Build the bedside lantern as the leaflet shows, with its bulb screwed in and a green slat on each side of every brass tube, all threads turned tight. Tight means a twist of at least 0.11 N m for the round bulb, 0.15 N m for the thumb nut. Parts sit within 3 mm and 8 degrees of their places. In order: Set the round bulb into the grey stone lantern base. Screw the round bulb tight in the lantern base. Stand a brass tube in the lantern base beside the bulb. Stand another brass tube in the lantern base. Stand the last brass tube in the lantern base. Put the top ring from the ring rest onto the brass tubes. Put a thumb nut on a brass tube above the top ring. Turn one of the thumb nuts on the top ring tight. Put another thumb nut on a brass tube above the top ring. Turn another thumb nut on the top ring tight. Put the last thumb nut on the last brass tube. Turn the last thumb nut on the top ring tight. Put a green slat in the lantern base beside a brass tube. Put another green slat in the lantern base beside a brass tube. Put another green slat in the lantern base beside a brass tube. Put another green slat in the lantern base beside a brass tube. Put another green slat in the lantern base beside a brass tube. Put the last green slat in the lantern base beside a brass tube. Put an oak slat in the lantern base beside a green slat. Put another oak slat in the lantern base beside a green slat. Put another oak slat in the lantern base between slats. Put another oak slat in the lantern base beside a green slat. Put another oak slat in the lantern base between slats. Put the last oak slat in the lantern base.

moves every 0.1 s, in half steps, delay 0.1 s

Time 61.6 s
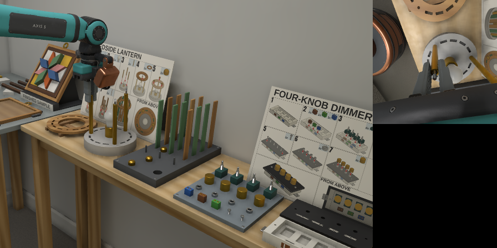C521 R426616586499600501563500578014

hold
R499504498500500500518
hold
hold
hold
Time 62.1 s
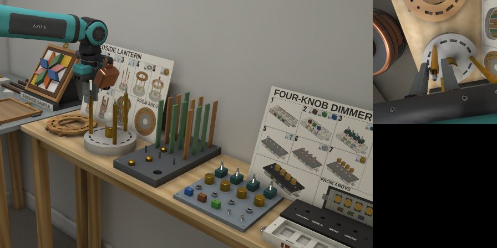C521 R426617586499600500563500578032

R496480498
R497454500
R484432505
R461424516
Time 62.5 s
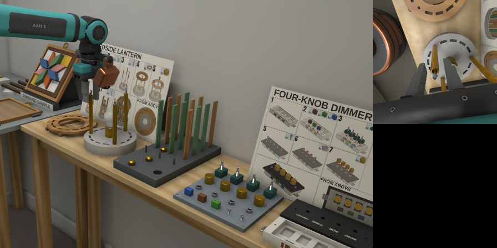C521 R426613586499600501563500578032

R430444531499500498528
R404478544
R391520552
R389550551
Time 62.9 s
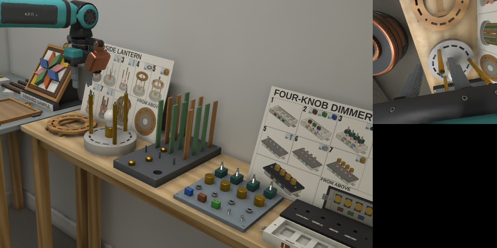C521 R414605591500600500563500578060

R398574546
R413594539
R430610531
R446622523
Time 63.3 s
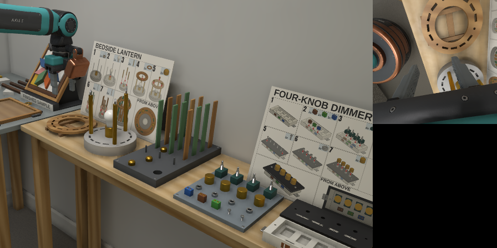C521 R397619600500600500563500578060

R463622515
R476614509
R490594503502498499500
R496570501
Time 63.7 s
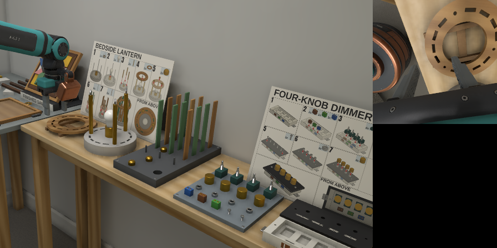C521 R391640603500600500563500578060

R499544498
R499520498
R499506498
hold
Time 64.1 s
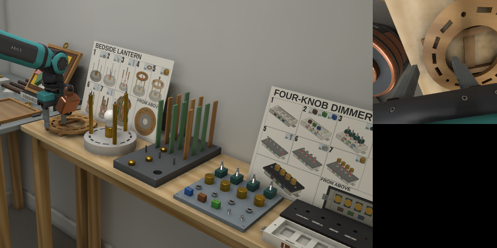C521 R390648603500600500562500578060

hold
R502514499
R502526499
R502528499
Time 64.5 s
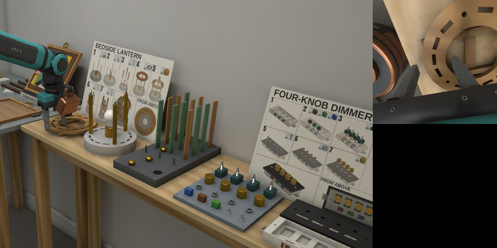C521 R391650603500600500562500578060

R499518498
R499508498
hold
hold
